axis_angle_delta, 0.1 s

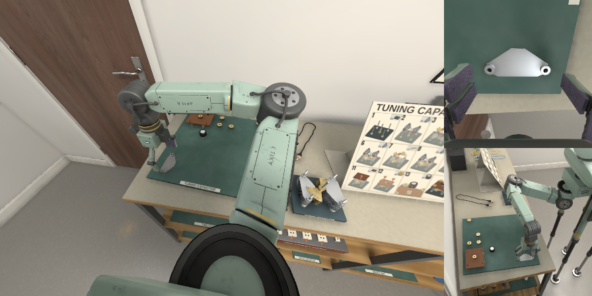R 556 282 53, 0 0 -100, -100 8 0, 108. Base. Camera 234 12 495, 67 10 -74, 15 -99 0

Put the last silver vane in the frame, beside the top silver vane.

position: 0.1 0.0 -0.2; rotation: 0.87 -0.49 0.01 0.3
base: 0.0 0.0 0.0
